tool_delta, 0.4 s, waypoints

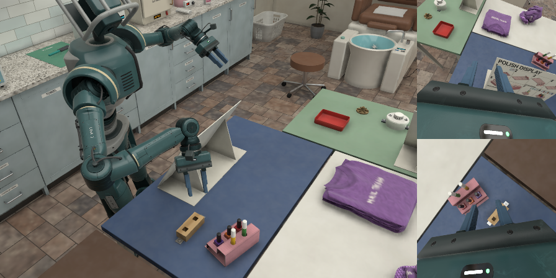R -50 812 837, 14 87 -47, -96 1 -27, 40. L 50 647 1461, 69 61 -39, -50 0 -87, 40. Base. Camera 1841, -1 59 81, 100 2 0

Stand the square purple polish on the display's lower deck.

done
